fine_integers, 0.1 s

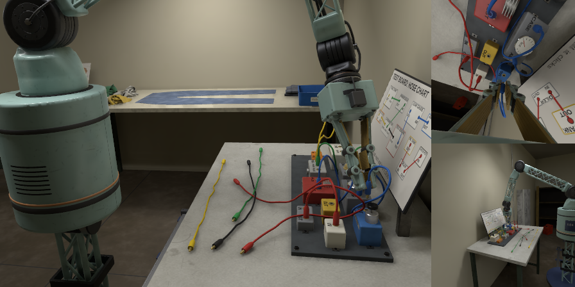R -23 -802 124, -51 -17 -84, 32 -95 0, 12. Base. Camera -886 -612 501, 93 18 -31, 17 -98 -5
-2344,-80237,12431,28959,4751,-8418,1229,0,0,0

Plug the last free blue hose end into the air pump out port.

-2306,-80182,10548,28907,4764,-8430,0,3,-2,0
